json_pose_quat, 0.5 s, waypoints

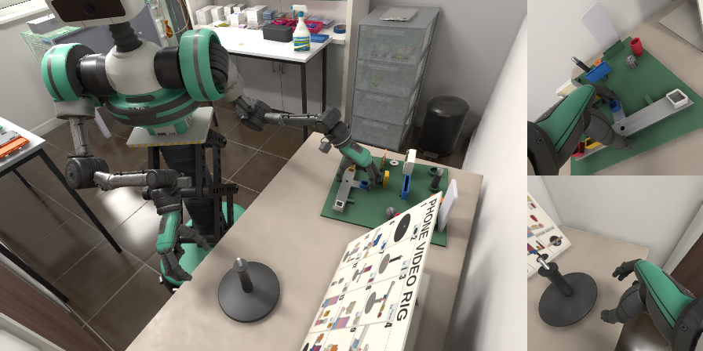R 485 197 82, 21 54 -82, 93 -36 0, 72, tips 15 3 124, 24 90 126, 6 91 125, -10 40 66, -21 39 60. L 172 631 31, 5 -5 -100, -33 -94 3, 88, tips 15 5 125, 24 -98 125, 6 -98 126, -10 -40 66, -22 -39 59. Base. Camera 869 475 721, -72 -14 -68, -7 99 -12
{"right": {"position": [0.485, 0.197, 0.082], "rotation": [0.171, -0.787, -0.538, -0.250], "gripper": 0.072, "thumb": [0.015, 0.003, 0.124], "index": [0.024, 0.090, 0.126], "middle": [0.006, 0.091, 0.125], "ring": [-0.010, 0.040, 0.066], "little": [-0.021, 0.039, 0.060]}, "left": {"position": [0.172, 0.631, 0.031], "rotation": [0.021, 0.986, -0.166, 0.027], "gripper": 0.088, "thumb": [0.015, 0.005, 0.125], "index": [0.024, -0.098, 0.125], "middle": [0.006, -0.098, 0.126], "ring": [-0.010, -0.040, 0.066], "little": [-0.022, -0.039, 0.059]}, "base": [0.000, 0.000, 0.000]}

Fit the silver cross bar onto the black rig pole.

{"right": {"thumb": [0.014, 0.004, 0.124], "ring": [-0.009, 0.040, 0.066], "little": [-0.021, 0.039, 0.059]}, "left": {"gripper": 0.079, "thumb": [0.015, 0.001, 0.125], "index": [0.024, -0.094, 0.125], "middle": [0.006, -0.094, 0.126], "ring": [-0.010, -0.040, 0.065], "little": [-0.021, -0.039, 0.059]}}
